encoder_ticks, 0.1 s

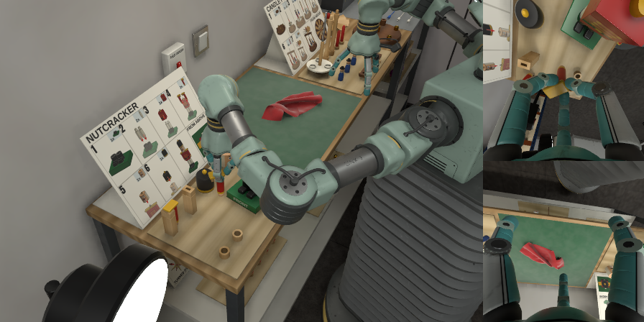R joints 102 12 -75 108 -119 128 144, 382 9 242, 0 0 -100, 0 100 0, 142, tips 0 -82 147, 71 41 147, -71 41 147. L joints 110 90 -92 102 -137 135 -145, 340 555 183, 1 0 -100, -30 -95 -1, 17, tips 0 11 145, 17 -8 146, -17 -8 146. Torso joints 356. Base. Camera -334 996 931, 60 -45 -66, -60 -80 -1
3206,2185,1193,3277,691,3508,3681,142,0,-82,147,71,41,147,-71,41,147,3295,3072,999,3214,488,3585,394,17,0,11,145,17,-8,146,-17,-8,146,356,0,0,2048

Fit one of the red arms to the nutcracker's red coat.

3206,2186,1192,3275,691,3507,3679,142,0,-82,147,71,41,147,-71,41,147,3310,3104,1032,3277,456,3672,223,2,0,6,142,3,-3,139,-3,-4,140,356,0,0,2048
